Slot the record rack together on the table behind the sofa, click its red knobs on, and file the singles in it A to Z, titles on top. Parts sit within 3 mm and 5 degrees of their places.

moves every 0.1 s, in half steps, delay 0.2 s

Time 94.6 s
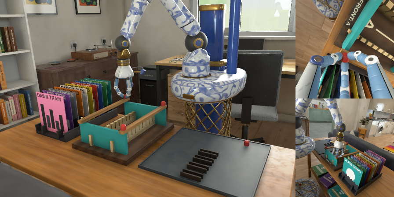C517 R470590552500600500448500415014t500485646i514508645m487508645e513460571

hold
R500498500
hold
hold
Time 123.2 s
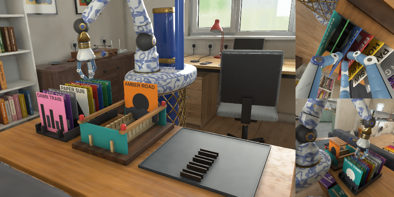C517 R421570567504600504448506415015t500485647i513507647m486508646e475453588

R500500500
hold
R500500500
hold
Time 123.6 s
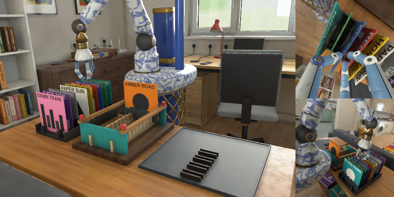C517 R420570568503600504448505415015t500485647i513507647m486508646e475454588

R500508500e500504487
R500524500502502499500e494510476
R499532498503502501500t500505500i495497500m504498500
R498526501
R501514502t500505500i495497500m504497500
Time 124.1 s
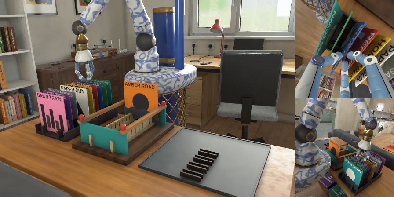C517 R420572568504600505448506415015t500485647i513507647m486508646e474455585

Rt500505500i495497500m504497500
Rt500500499i500500499m504497500
Rt500500499m505497500
Rm505496499
